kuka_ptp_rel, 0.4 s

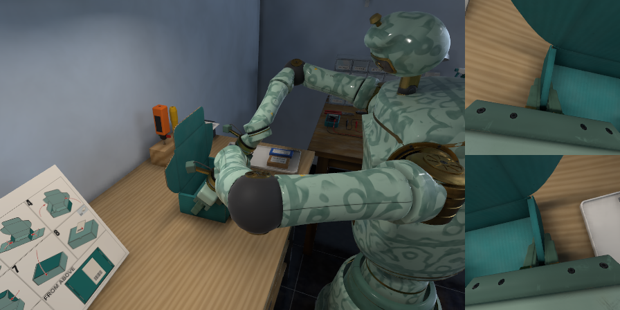R joints 117 19 -119 103 -141 74 78, 595 -74 32, 55 -2 -83, -3 -100 0, 9. L joints 111 34 -112 106 -144 74 62, 608 145 31, 54 -1 -84, -3 -100 -1, 9. Torso joints 221. Base. Camera 310 728 576, 26 -83 -49, -95 -30 -1

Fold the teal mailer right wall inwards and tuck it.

R: PTP_REL {A1 3.19, A2 0.92, A3 1.07, A4 4.21, A5 1.22, A6 2.79, A7 0.11}
R: GRIP(25.8)
L: PTP_REL {A1 5.45, A2 3.05, A3 1.29, A4 6.65, A5 3.62, A6 4.24, A7 -3.08}
L: GRIP(25.9)
